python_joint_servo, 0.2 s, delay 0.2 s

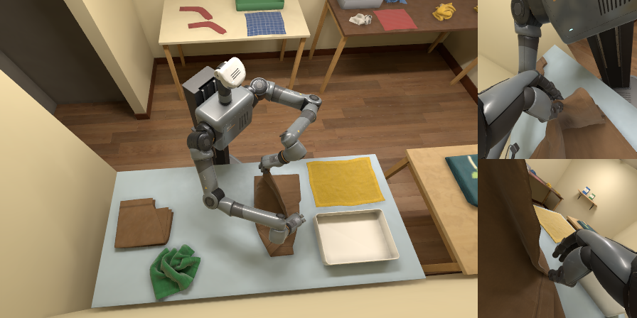R joints 36 33 -20 78 85 -71 -57, 642 -134 73, 7 26 -96, 25 93 27, 27, tips 17 26 123, 26 70 124, 6 71 124, -15 71 121. L joints 76 41 -53 113 121 -83 -51, 381 -58 273, 0 -1 -100, 75 66 -1, 0, tips 18 -44 121, 25 -59 125, 6 -57 124, -13 -52 121. Torso joints 657. Base. Camera 606 -540 1329, -31 35 -88, 76 65 0
right.servo_j([0.632, 0.573, -0.357, 1.358, 1.488, -1.234, -0.993])
right.gripper.move(0.027)
right.move_thumb(0.017, 0.026, 0.123)
right.move_index(0.026, 0.070, 0.124)
right.move_middle(0.006, 0.071, 0.124)
right.move_ring(-0.015, 0.071, 0.121)
left.servo_j([1.325, 0.723, -0.919, 1.974, 2.108, -1.451, -0.889])
left.gripper.move(0.000)
left.move_thumb(0.018, -0.044, 0.121)
left.move_index(0.025, -0.059, 0.125)
left.move_middle(0.006, -0.057, 0.124)
left.move_ring(-0.013, -0.052, 0.121)
torso.move(0.657)
base.move(0.000, 0.000, 0.000)

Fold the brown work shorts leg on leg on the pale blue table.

right.servo_j([0.620, 0.531, -0.371, 1.296, 1.488, -1.201, -1.068])
right.gripper.move(0.031)
right.move_thumb(0.017, 0.023, 0.123)
right.move_index(0.026, 0.071, 0.124)
right.move_middle(0.006, 0.070, 0.124)
left.move_thumb(0.021, -0.066, 0.109)
left.move_index(0.023, -0.039, 0.117)
left.move_middle(0.006, -0.049, 0.120)
